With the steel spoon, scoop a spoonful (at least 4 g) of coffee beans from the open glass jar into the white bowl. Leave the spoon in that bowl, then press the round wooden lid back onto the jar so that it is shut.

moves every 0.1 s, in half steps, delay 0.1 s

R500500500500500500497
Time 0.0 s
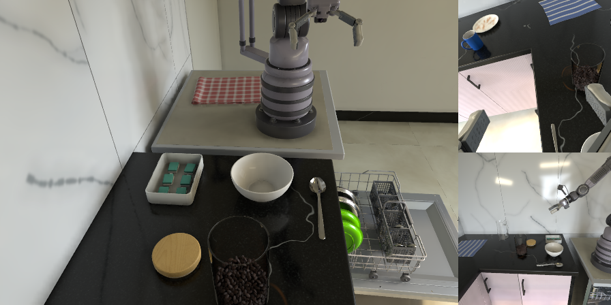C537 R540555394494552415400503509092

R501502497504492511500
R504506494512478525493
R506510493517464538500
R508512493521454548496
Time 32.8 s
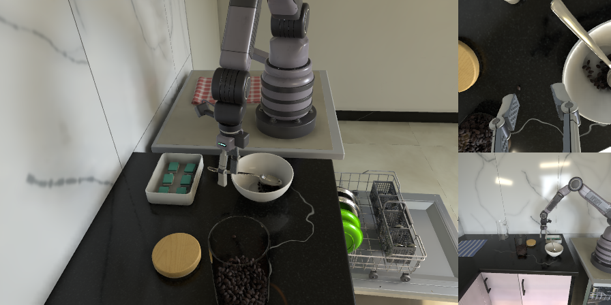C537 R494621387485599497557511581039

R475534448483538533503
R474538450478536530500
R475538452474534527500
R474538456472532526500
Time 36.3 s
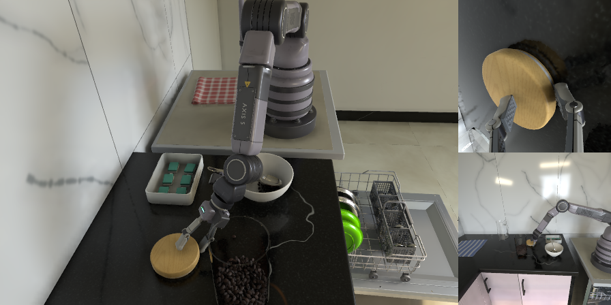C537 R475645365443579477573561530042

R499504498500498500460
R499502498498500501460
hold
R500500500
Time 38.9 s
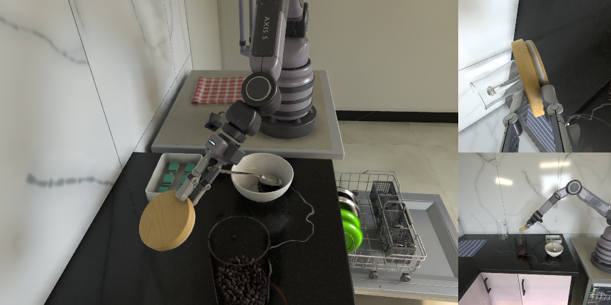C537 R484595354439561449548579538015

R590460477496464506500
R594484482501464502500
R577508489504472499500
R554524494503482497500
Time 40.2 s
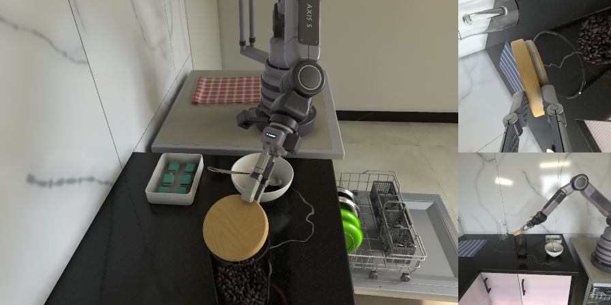C537 R506596349455559433533581548015

R500516500
hold
hold
R500502500
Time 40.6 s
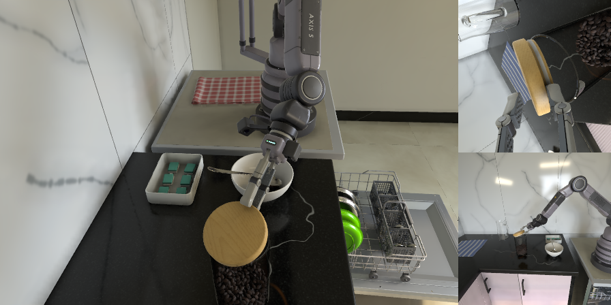C537 R506598349454557432533582547026

R500506500
R500512500
R501520502
R504526505
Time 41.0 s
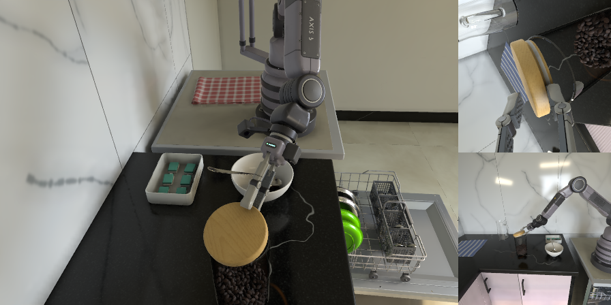C537 R506600349454557432533582547026

R505526507
R504522505
R505516507
R506512510
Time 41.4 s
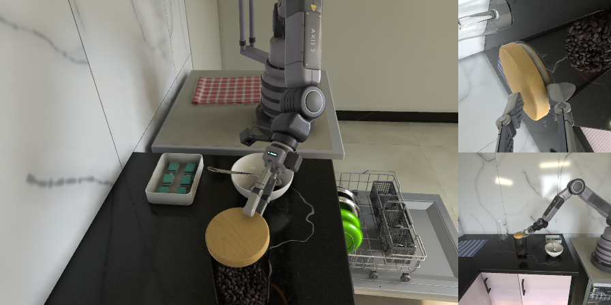C537 R507605350454557432533582546026

R511510517
R513502521
R510482515
R504460505500500500495
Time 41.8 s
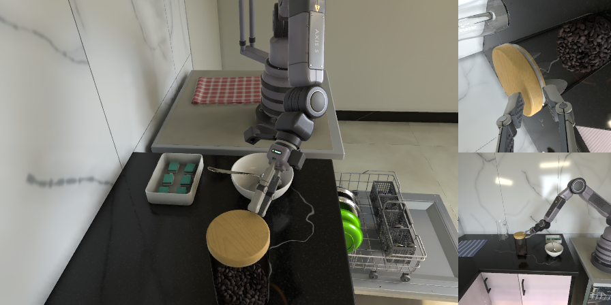C537 R509606354454557432533582547025

R496456495
R489464483502500499487
R479484468504500499500
R470502456504500499482
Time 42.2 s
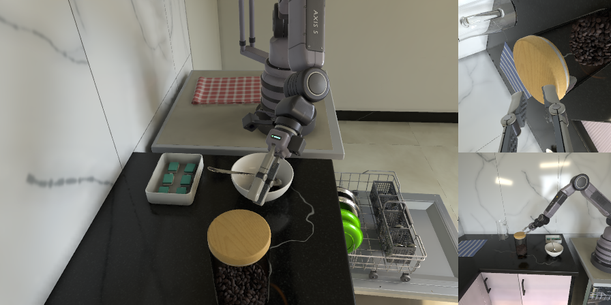C537 R507598350454558433533581548012

R466510451504500499500
R468510452504498499500
R480506471
hold
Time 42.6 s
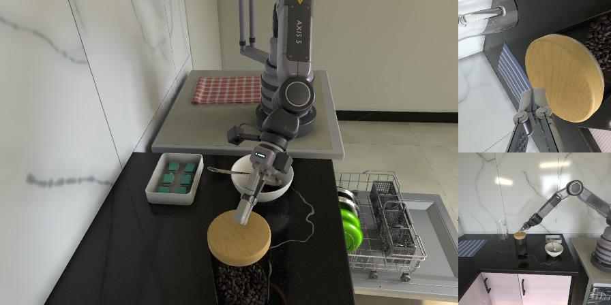C537 R501600341455560434534580550000

hold
hold
R503510501
R503520501
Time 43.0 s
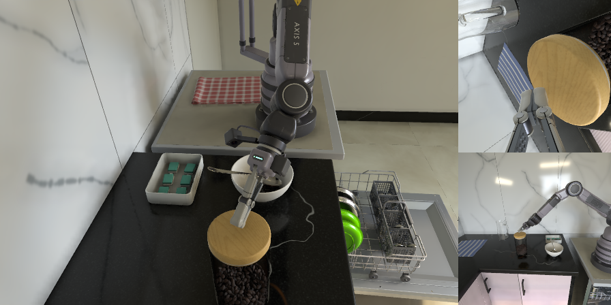C537 R501600341455560434534580550000

R501524502
R501522502
R500520500
R500522500
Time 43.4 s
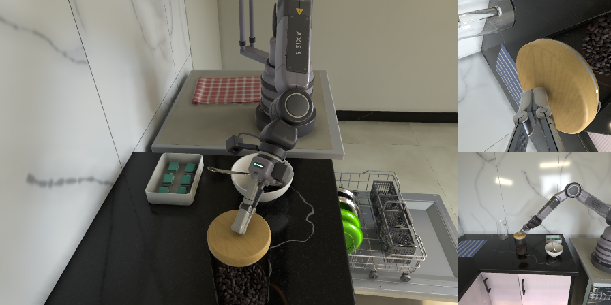C537 R501603341455559433533580549000

hold
hold
R500500500501500497500
R503480501500500500514
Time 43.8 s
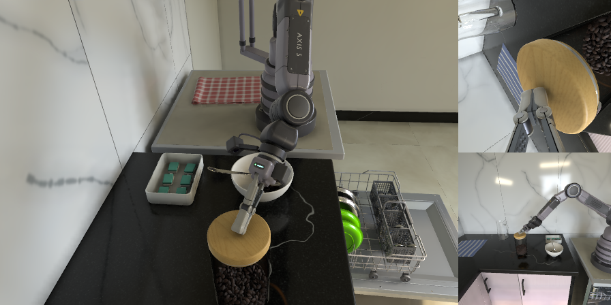C537 R501604342455560433534580549000

R507458508
R516450518498500501531
R518460525
R519470527500500500536
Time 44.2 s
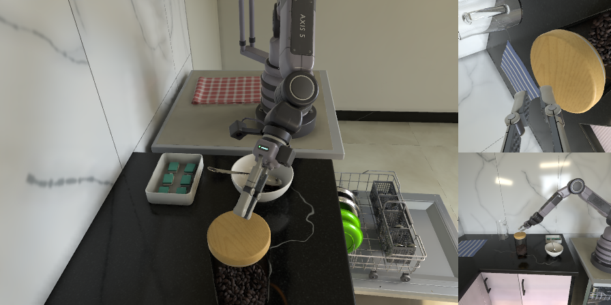C537 R504595345455559433533581548020

R520478529
R521480531500500500535
R521478532
R518480529
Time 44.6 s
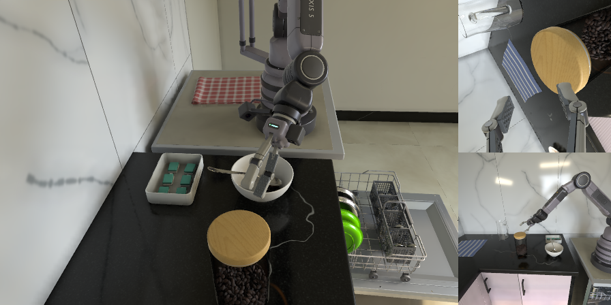C537 R507591351455559433533581548051

R510490520
hold
R500500500
hold
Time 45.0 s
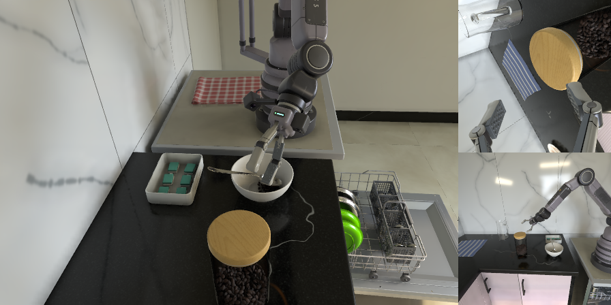C537 R509589354455559433533581548064

hold
hold
hold
hold
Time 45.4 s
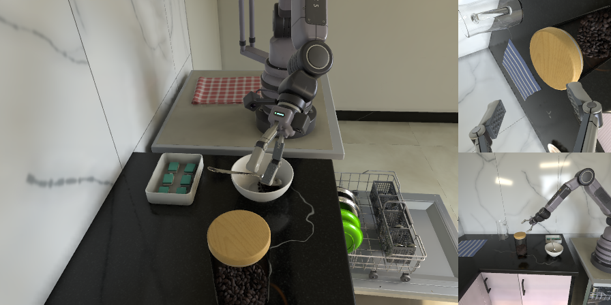C537 R509589354455559433533581548064

hold
hold
hold
hold
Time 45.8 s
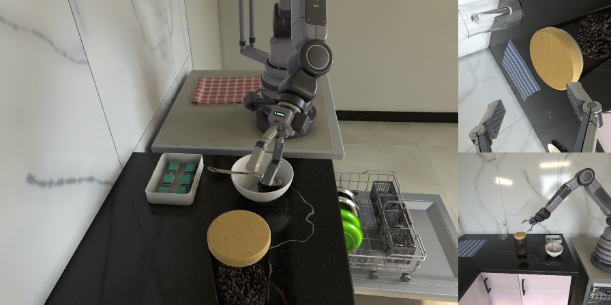C537 R509589354455559433533581548064

done
